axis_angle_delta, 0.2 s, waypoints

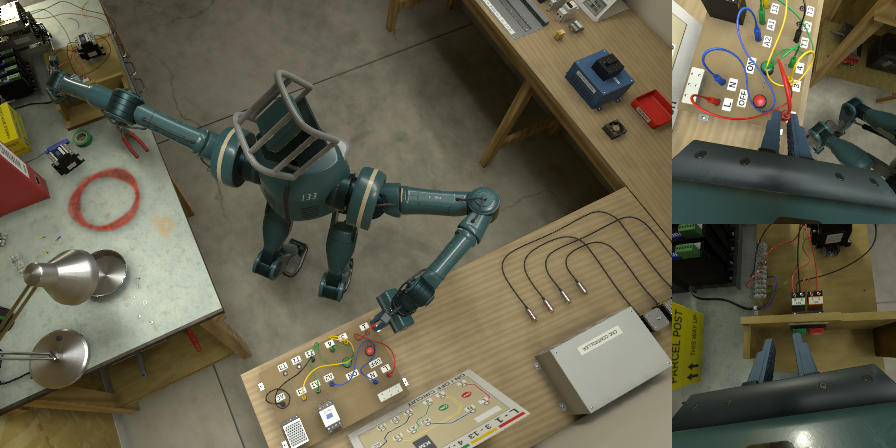R -36 -871 191, -32 -46 -83, -82 57 0, 26. L 363 351 145, 38 -38 -84, -71 -71 0, 11. Base. Camera 671 320 1532, -38 -12 -92, -33 94 1

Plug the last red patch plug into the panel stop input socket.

right position: 0.0 0.0 0.0; rotation: -0.78 0.63 -0.01 0.1
left position: 0.3 -0.8 -4.0; rotation: -0.85 -0.52 0.00 2.5; gripper: 0.0
base: 0.0 0.0 0.0
